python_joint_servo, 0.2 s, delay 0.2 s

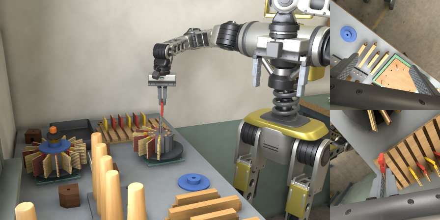R joints 109 116 -118 134 -103 88 -24, 220 -418 155, -1 0 -100, 69 -72 0, 6. L joints 118 46 -94 113 -66 97 -112, 369 164 362, 0 0 -100, 0 100 0, 110. Torso joints 490. Base. Camera 1144 577 585, -65 -69 -32, -73 69 0
right.servo_j([1.900, 2.025, -2.055, 2.336, -1.803, 1.544, -0.410])
right.gripper.move(0.006)
left.servo_j([2.066, 0.799, -1.646, 1.975, -1.144, 1.692, -1.951])
left.gripper.move(0.110)
torso.move(0.490)
base.move(0.000, 0.000, 0.000)

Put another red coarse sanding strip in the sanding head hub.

right.servo_j([1.939, 1.608, -2.161, 2.383, -1.737, 1.424, 0.354])
right.gripper.move(0.000)
left.servo_j([2.066, 0.800, -1.646, 1.977, -1.143, 1.691, -1.951])
